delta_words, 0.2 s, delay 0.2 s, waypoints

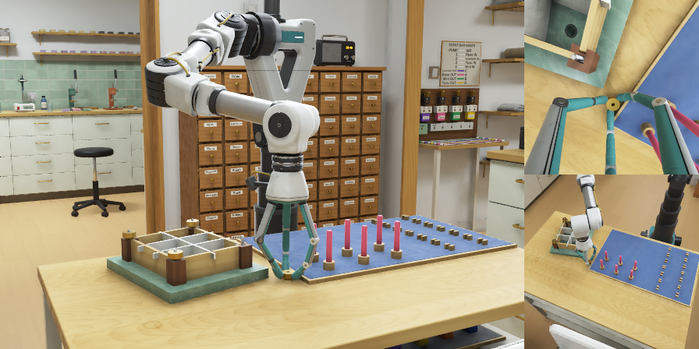R 48 371 1109, 0 100 0, 88 0 48, 22, tips 0 -15 197, 17 7 198, -17 7 198. Base. Camera 1145, 0 16 99, 100 0 0

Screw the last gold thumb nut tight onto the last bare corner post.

R right 0 tipaway 0 close 15t500506498i485494495m516494495 B500500500
